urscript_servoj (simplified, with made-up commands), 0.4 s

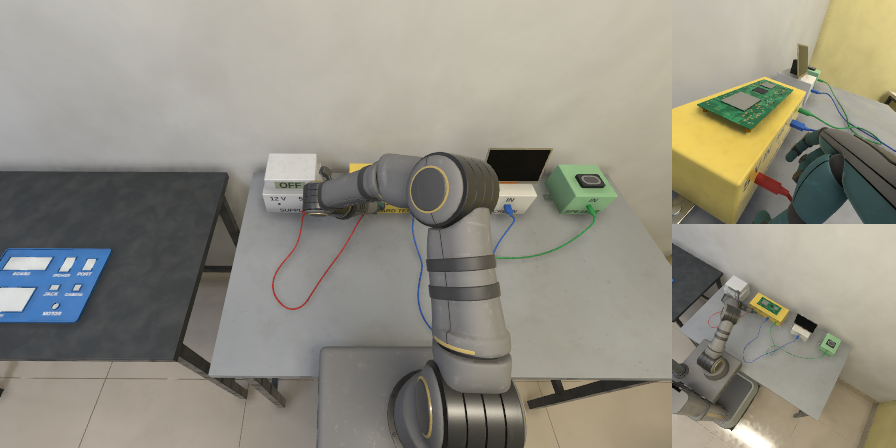R joints 1 51 36 98 96 -72 -1, 539 86 51, 49 -1 -87, -2 -100 0, 40, tips 13 3 98, 13 76 98, 5 36 62. Torso joints 525. Base. Head 0 54. Camera 13 159 707, 59 0 -81, 0 -100 0
servoj([0.0242, 0.8863, 0.6249, 1.7048, 1.6751, -1.2637, -0.0089])
rq_move(128)
set_thumb([0.013, 0.003, 0.098])
set_index([0.013, 0.076, 0.098])
set_middle([0.005, 0.036, 0.062])
set_torso([0.525])
set_base([0.000, 0.000, 0.0000])
set_head([-0.0003, 0.9434])

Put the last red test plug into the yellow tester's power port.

servoj([0.1702, 0.5486, 0.7399, 2.0011, 1.8199, -1.2356, -0.0433])
set_index([0.013, 0.076, 0.099])
set_base([0.000, 0.000, -0.0001])
